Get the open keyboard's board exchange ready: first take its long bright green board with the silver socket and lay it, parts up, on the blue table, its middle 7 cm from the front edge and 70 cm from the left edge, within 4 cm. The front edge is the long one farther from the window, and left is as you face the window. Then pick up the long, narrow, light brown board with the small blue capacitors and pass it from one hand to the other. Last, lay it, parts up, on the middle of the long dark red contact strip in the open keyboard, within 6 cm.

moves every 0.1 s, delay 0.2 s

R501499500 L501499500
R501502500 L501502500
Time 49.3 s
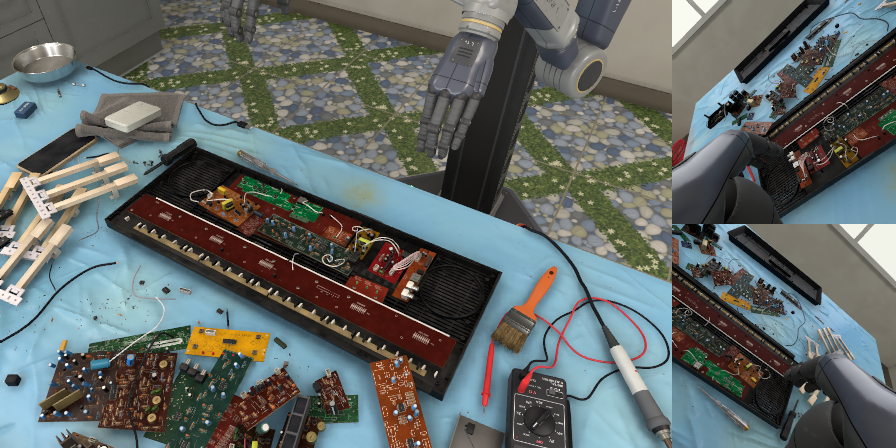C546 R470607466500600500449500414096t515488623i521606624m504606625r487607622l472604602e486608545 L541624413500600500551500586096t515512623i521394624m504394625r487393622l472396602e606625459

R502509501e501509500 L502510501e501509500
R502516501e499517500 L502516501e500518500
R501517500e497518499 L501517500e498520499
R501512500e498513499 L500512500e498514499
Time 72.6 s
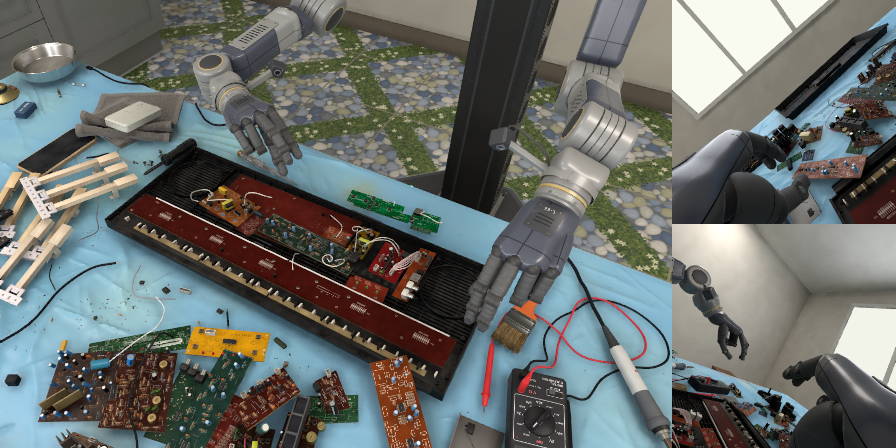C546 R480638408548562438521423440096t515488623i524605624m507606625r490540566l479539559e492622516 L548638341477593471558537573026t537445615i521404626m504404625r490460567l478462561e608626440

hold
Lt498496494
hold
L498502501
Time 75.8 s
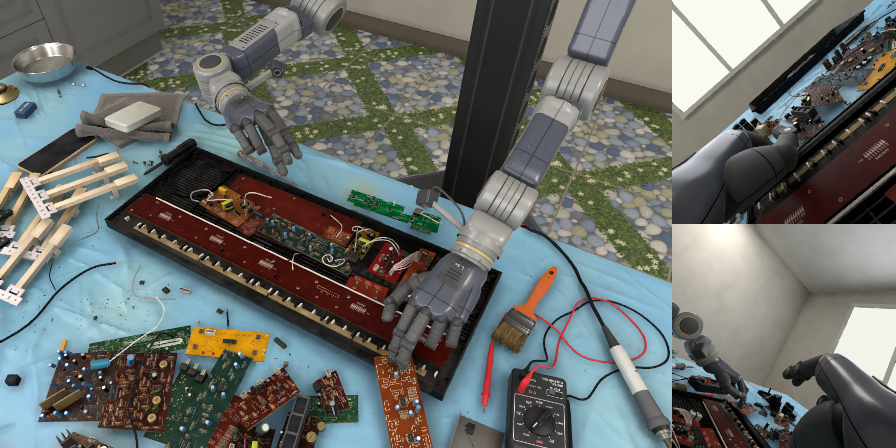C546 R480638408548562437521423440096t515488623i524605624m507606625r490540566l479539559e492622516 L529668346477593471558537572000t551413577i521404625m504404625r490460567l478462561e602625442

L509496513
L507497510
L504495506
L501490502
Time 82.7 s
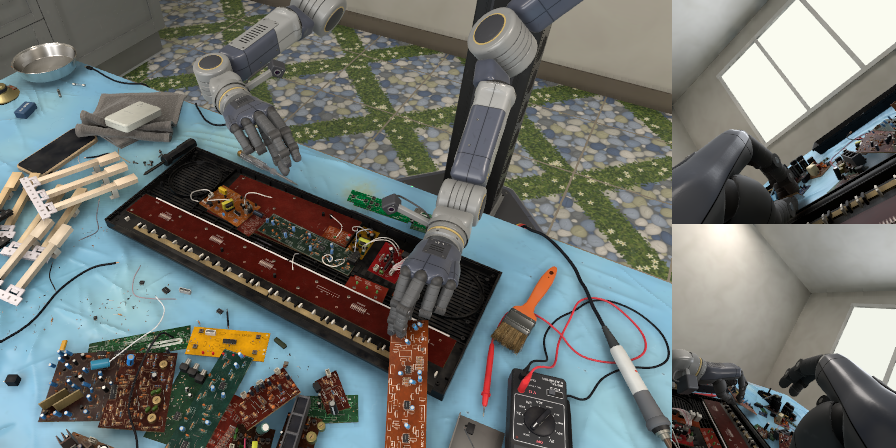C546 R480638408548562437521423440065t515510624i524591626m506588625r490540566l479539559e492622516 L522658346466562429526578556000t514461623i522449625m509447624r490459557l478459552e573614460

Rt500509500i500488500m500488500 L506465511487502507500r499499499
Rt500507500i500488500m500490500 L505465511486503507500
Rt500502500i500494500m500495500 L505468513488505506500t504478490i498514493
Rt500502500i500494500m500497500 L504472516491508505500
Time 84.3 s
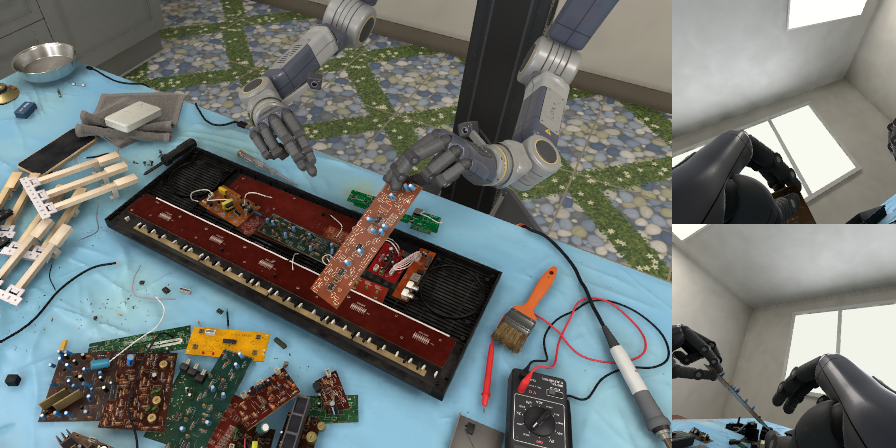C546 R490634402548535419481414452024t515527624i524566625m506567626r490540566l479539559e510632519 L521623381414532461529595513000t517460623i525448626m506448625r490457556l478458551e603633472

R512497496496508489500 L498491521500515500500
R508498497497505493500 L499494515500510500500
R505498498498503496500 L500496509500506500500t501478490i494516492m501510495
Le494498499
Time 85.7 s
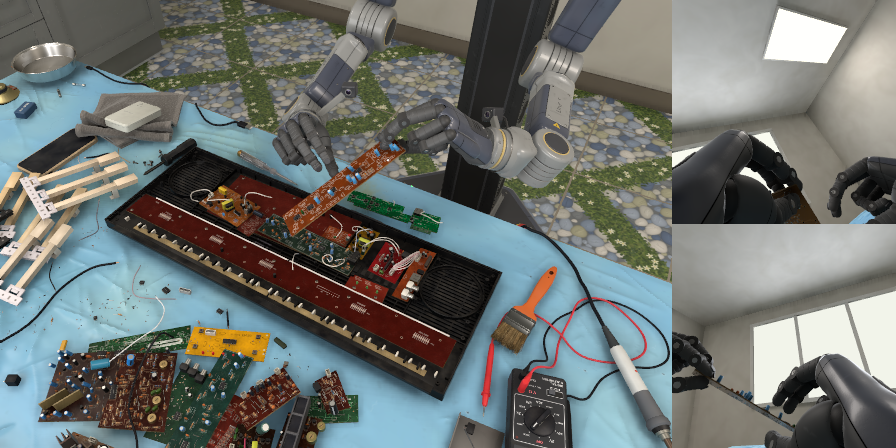C546 R497631399540517410455418465024t515527624i524566625m506567626r490540566l479539559e520635520 L519618395406532488532595504000t517460623i526449625m506447625r490457556l478458551e602633470

hold
R503497496498501502500 Lt501479491m497509495
R505495490496503503500
R507495486496503503500
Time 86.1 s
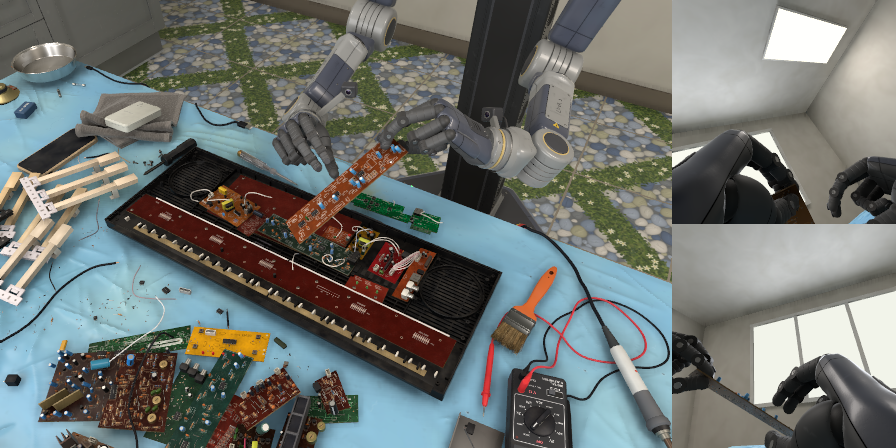C546 R497631398539516410455418465024t515527624i524566625m506567626r490540566l479539559e520635520 L519618395406532488532595504000t516460623i522448625m508449623r490457556l478458551e602633470

R507495484497502503500e500497485
R507495485e502497484
R507497487e503498487 L501499501
R503498493
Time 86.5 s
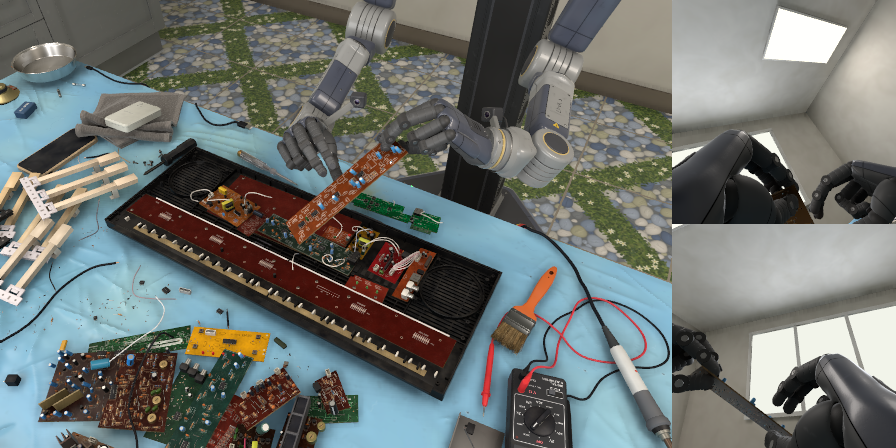C546 R499629392536513408458414471024t515527624i524566625m506567626r490540566l479539559e520634515 L519618395406532488532595504000t515460623i522448625m504448624r490457556l478458551e602633470

R501499498
hold
R501499501 Li497518491
Rt500502500i500498500m500496499
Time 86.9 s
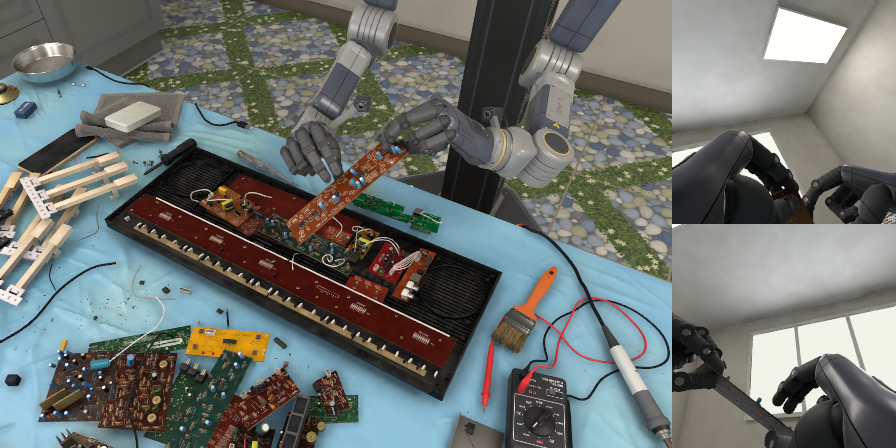C546 R500629389536513407458414471024t515527624i524566625m506567626r490540566l479539559e520633512 L519618395406532488532595504000t515460623i522448625m504448624r490457556l478458551e602633470

Rt500504500i500496500m500494499
hold
Rt500504500i500496500m500496500
Ri500496500m500496500
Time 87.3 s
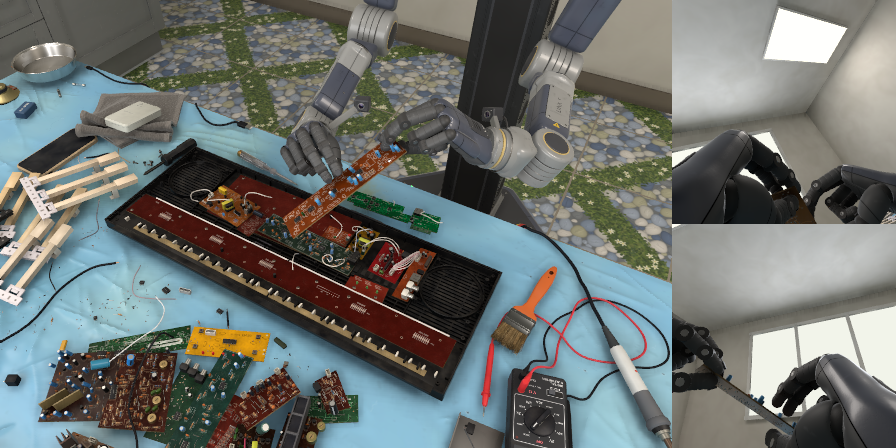C546 R500629389536513408458414471018t515530624i524564625m506562625r490540566l479539559e520633512 L519618395406532488532595504000t515461623i524449625m504448624r490457556l478458551e602633470

Rt500503500i500496500m500496500
Rt500503500i500496500m500496500
Rt500503500i500495500m500496500
Rt500503500i500495500m500496500 Lt501478491
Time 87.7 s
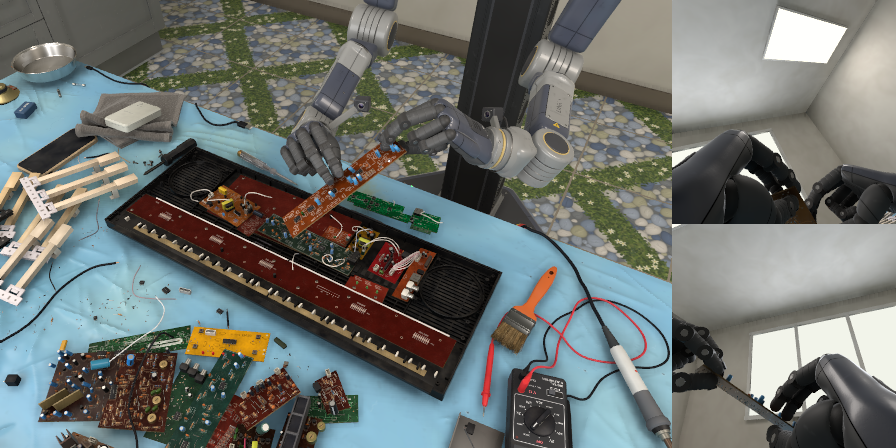C546 R500629389536513408458414471010t515533624i524559625m506557625r490540566l479539559e520633512 L519618395406532488532595504000t515461623i524449625m504448624r490457556l478458551e602633470

Rt500503500i500495500m500496500
Rt500504500i500495500m500496500
Rt500502500m499500500
Rt500506498i499497498m500498498
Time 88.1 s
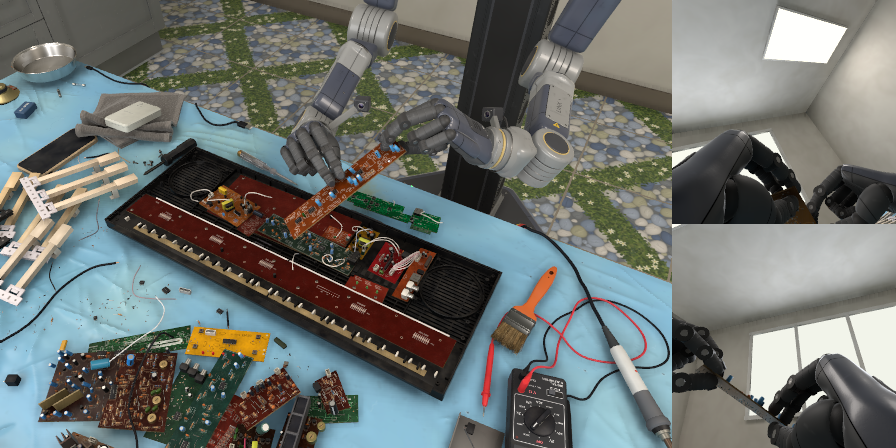C546 R500629389536513408458414471002t515536624i524554626m506553625r490540566l479539559e520633512 L519618395406532488532595504000t515461623i524449625m504448624r490457556l478458551e602633470

Rt501514495i498495497m499494496r500500497l500500498
Rt502519492i497492495m499491495l501500497
Ri498491496m499492496r500500497
Rr500500497l501501497
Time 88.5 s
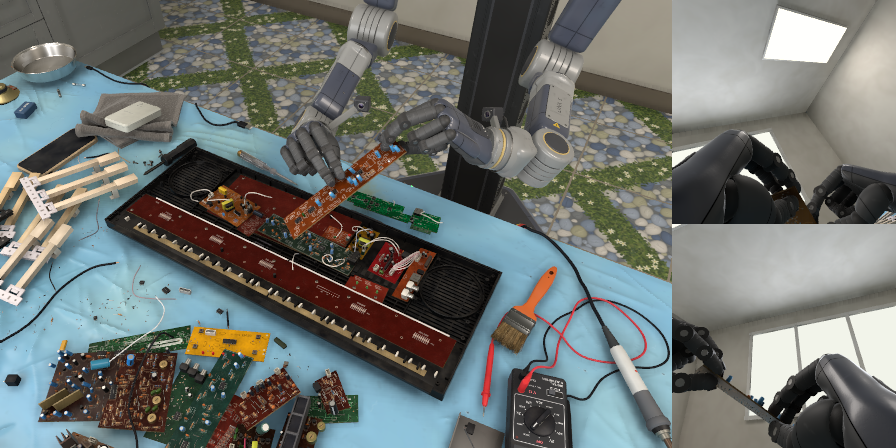C546 R500629389536513408458414471000t515538624i523553625m506552624r490540564l479539558e520633512 L519618395406532488532595504000t515461623i524449625m504448624r490457556l478458551e602633470

Rr500500497
Rr500500497l500500498
Rr500500497l500500498 Lt501482493i495514493m501508496
Lt500493498i498505498m501503499
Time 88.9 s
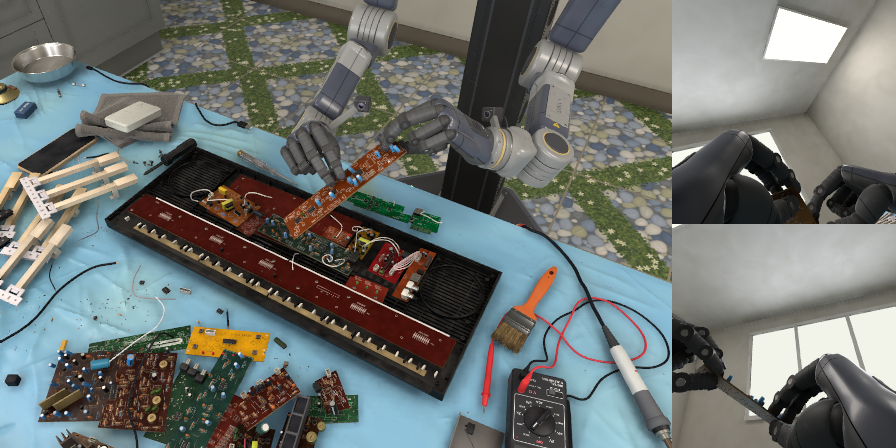C546 R500629389536513407458414471000t515539623i524552625m506552624r490540561l479540555e520633512 L519618395406532488532595504000t515461623i524449625m504448624r490457556l478458551e602633470

Rr500501498l500501498 Lt500501500i501500500m500499500
Lt500502500i501499500m499498500
Lt500503500i501498500m499496500
Rr499501499l500501499 Lt499504500i500497499m499495500
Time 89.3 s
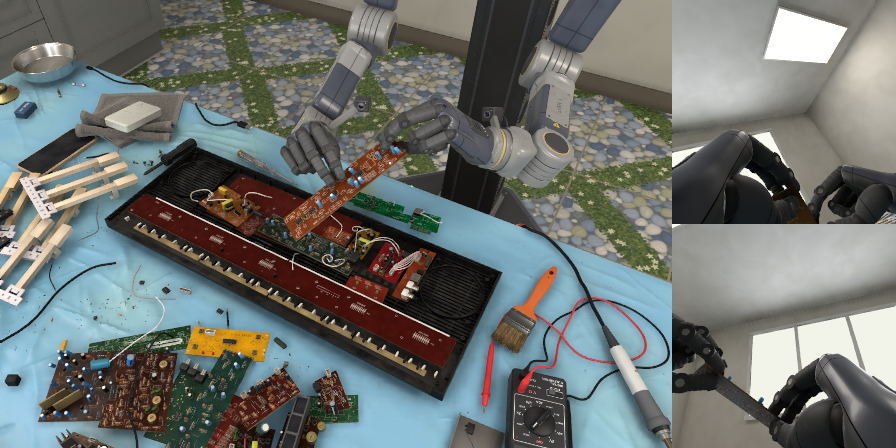C546 R500629389536513407458414471000t515539623i524552625m506552624r490540558l479540553e520633512 L519618395406532488532595504000t516463624i524447626m505447624r490457556l478458551e602633470

Lt499510500i501486501m500489501r500500503l500500502
Li501484500m501490501r500503506l501502505
Rt502516494i497491496m500491496r500501499l500501499 Lt500505500i499490500r500501504l501503506
Li499498499m502497500r500502506l500501503
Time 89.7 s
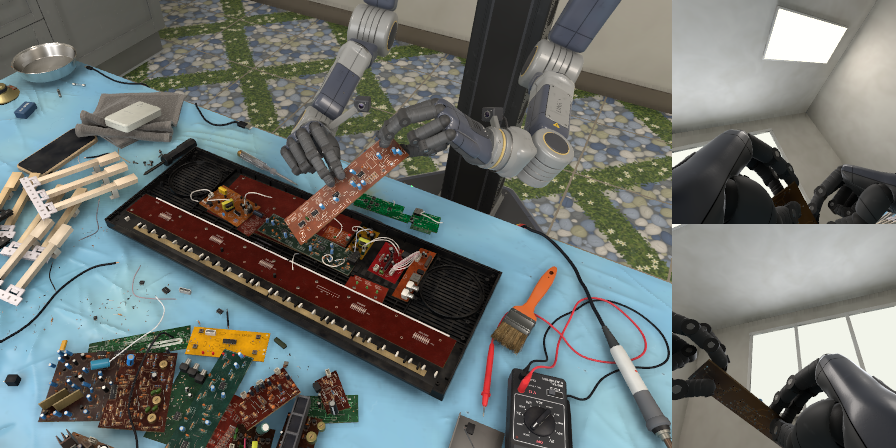C546 R500629389536513408458414471000t515540623i524552625m506553625r490541557l478541552e520633512 L519618395406532488532595504016t515470624i525438626m504439625r490457557l478458552e602633470

Li499502500r500501505l500500502
Rr500502499 Lm501499500r500502503l500500502
L501499501r500500502
L504497502
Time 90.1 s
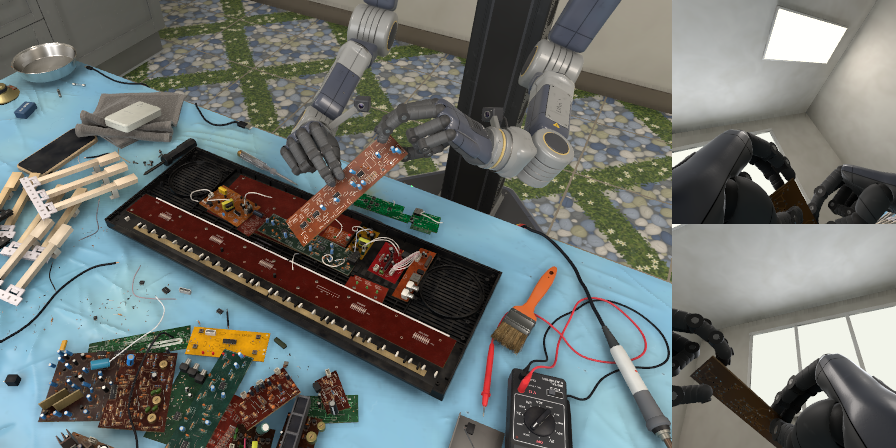C546 R500629389536513408458414471000t515540623i523553625m507552625r490542556l478542551e520633512 L519618395406532488532595504024t515473624i524433625m506434625r490460564l478460557e602633470

L507495504l501500501
L513493505
L519491505
R500500501501501501500 L526490501l500501501
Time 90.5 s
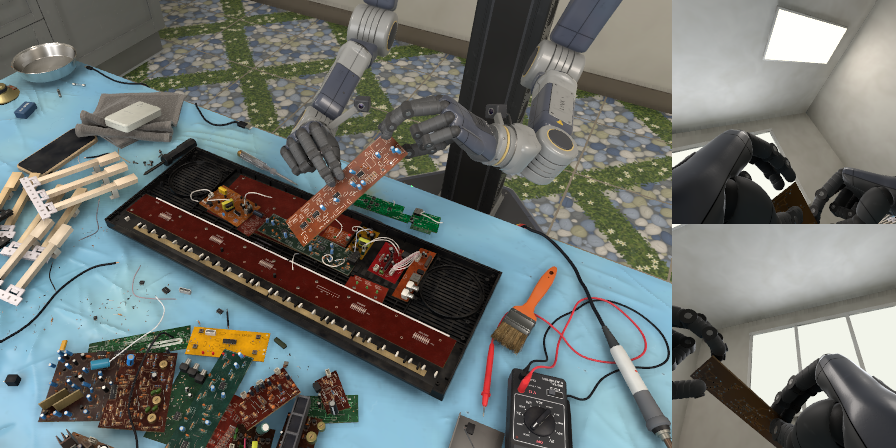C546 R500629389536513408458414471000t515540623i523553625m507552625r490543556l478542551e520633512 L521617396406532488532595504024t515473624i524434626m506434625r490460566l478460559e603633470

R498501500504501503500 L531491497
R495502500508502506500e502500502 L529493495
R492503500511503508500 L523494494
R491504499514503509500 L514496496
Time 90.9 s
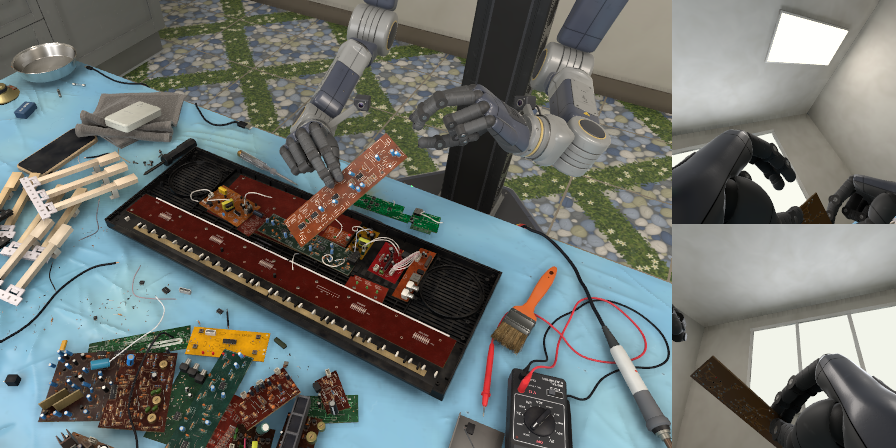C546 R499629388534519408461414468000t515540623i523553625m507552625r490543556l478542551e520633512 L533613395406532488532595504024t515473624i524434626m506434625r490460566l478461560e608635471

R490504499515503510500
R490504499515503510500
R490504499515503510500
R490504498515503511500 L500500501
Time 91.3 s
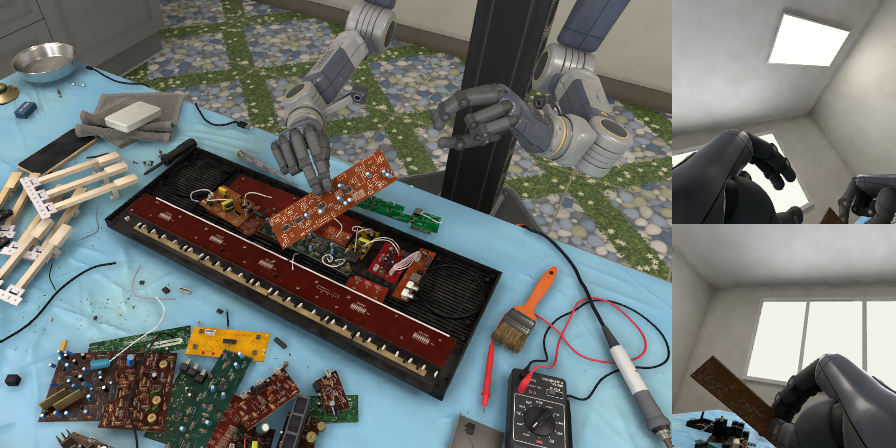C546 R495632388526542413470418452000t515540623i523553625m507552625r490543556l478542551e519633515 L538612393406532488532595504024t515473624i524434626m506434625r490460566l478461560e609634471

R491505498515503511500
R491505498515503510500
R491505499514503510500
R491505498514503510500
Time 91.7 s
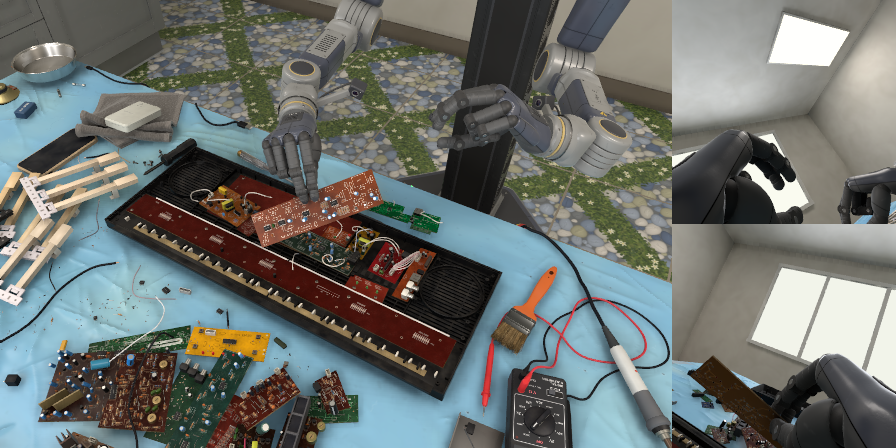C546 R490636387514564424480427435000t515540623i523553625m507552625r490543556l478542551e512632516 L537612394406532488532595504024t515473624i524434626m506434625r490460566l478461560e609634471

R492506498515504510500
R491506498516504511500i499491497m499490495
R491507498516504511500
R490507497514505510500
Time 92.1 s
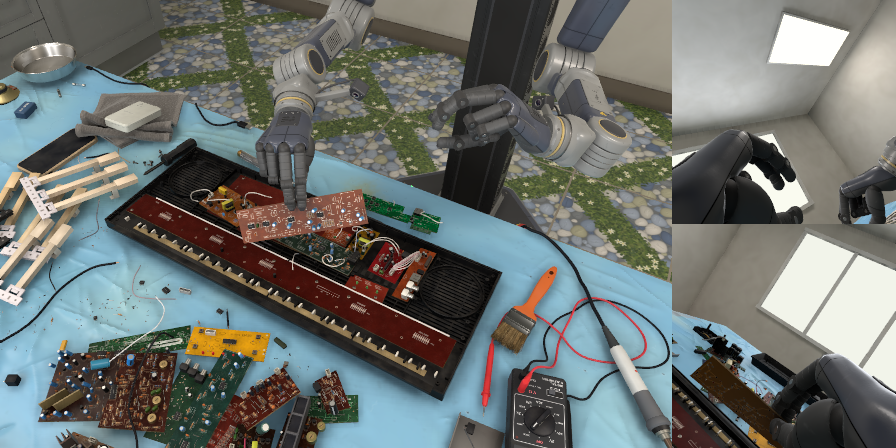C546 R485639387499580440487440421000t515540623i523553625m507552625r490543556l478542551e507629512 L537612394406532488532595504024t515473624i524434626m506434625r490460566l478461560e609634471

R489509498512506509500
R488511498507509507500
R488514498502513504500
R488517499499516503500
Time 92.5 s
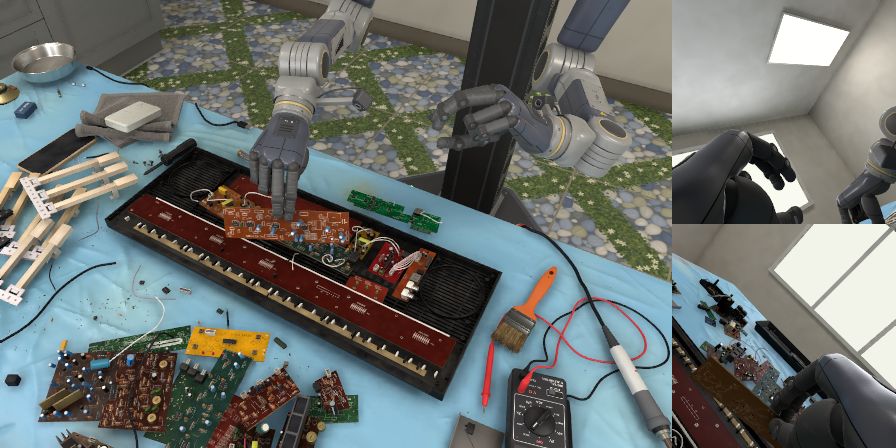C546 R480643386483589458487455411000t516539623i524552625m507552625r490543556l478542551e506627506 L537612394406532488532595504024t515473624i524434626m506434625r490460566l478461560e609634471

R487518500496517503500
R487518499495517502500
R488517499496516502500
R491513500497512502500
